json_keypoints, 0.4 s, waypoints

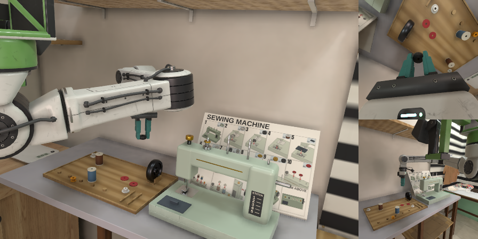R 870 155 181, 1 0 -100, -84 54 0, 26. Base. Camera 126 -556 540, 78 57 -27, 60 -79 6
{"arm": {"points": [869.4, 154.8, 300.8, 889.4, 142.8, 180.9, 850.8, 167.4, 180.7]}, "base": [0.0, 0.0, 0.000]}

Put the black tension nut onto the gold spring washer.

{"arm": {"points": [867.0, 34.5, 356.9, 885.1, 32.2, 236.9, 849.0, 36.0, 236.9]}}
